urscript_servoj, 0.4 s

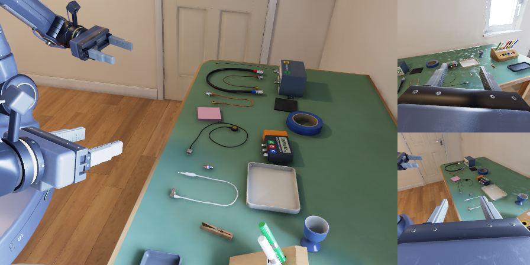R joints 16 -6 6 123 64 58 66, 397 -118 266, 44 84 -31, 89 -45 3, 70. L joints 69 -20 3 138 81 81 35, 332 306 254, 91 -40 -10, -41 -90 -15, 70. Torso joints 475. Camera 569 -555 586, -1 83 -56, 100 4 4
servoj([0.2873, -0.1110, 0.1131, 2.1460, 1.1125, 1.0043, 1.1445]) # right
rq_move(93) # right
servoj([1.2056, -0.3510, 0.0592, 2.4106, 1.4096, 1.4143, 0.6191]) # left
rq_move(93) # left
set_torso([0.475])

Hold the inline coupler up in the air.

servoj([0.1714, 0.0061, 0.2906, 2.0275, 0.7246, 0.7872, 1.5356]) # right
rq_move(172) # right
servoj([1.1219, -0.2251, 0.1805, 2.3324, 1.3639, 1.2974, 0.3950]) # left
rq_move(172) # left
